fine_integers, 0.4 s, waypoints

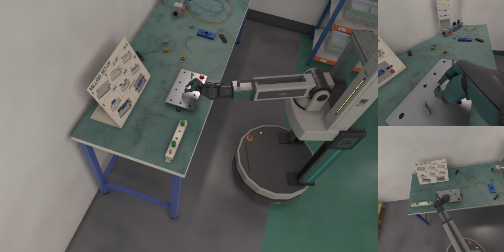R 736 -89 63, 68 -10 -73, -16 -99 -1, 0, tips 16 38 121, 17 64 122, 7 32 70, -8 29 64, -18 31 56. Base. Camera 833 1075 1415, -7 -55 -83, -100 1 7
73646,-8894,6299,28627,-2390,11417,0,1623,3838,12149,1723,6354,12225,677,3248,6993,-764,2919,6391,-1782,3091,5628,0,0,0

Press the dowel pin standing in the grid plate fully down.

73766,-8264,8693,28910,-1470,11229,1777,1519,2233,12148,1622,7634,12325,677,3542,8063,-851,3024,6994,-1727,3184,6588,-7,4,-1
